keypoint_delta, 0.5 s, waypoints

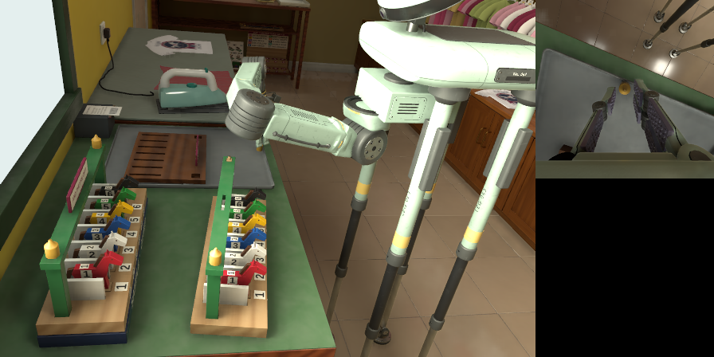R 35 635 1346, 15 98 9, 50 0 -86, 28. Base. Camera 1524, 5 50 86, 99 -10 0

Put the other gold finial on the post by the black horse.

R502514501500499500500500500 B500500500
